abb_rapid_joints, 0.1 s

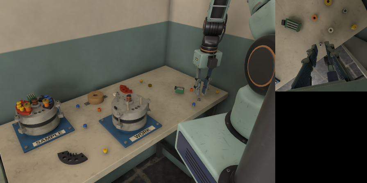R joints 12 40 -10 112 13 29 -28, 453 -149 55, 0 0 -100, -4 -100 0, 25. Torso joints 376. Base. Camera -203 349 513, 82 -25 -52, -29 -96 0
MoveAbsJ [11.5,39.9,-9.7,112.4,12.9,28.9,-27.8], vmax, fine, tool0;
g_MoveTo 25.2;
Set_torso [376.5];
Set_base [0.0,0.0,0.0];

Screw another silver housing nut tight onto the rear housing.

MoveAbsJ [10.5,41.2,-10.7,112.6,15.4,27.7,-23.2], vmax, fine, tool0;
Set_base [-0.1,0.0,0.0];
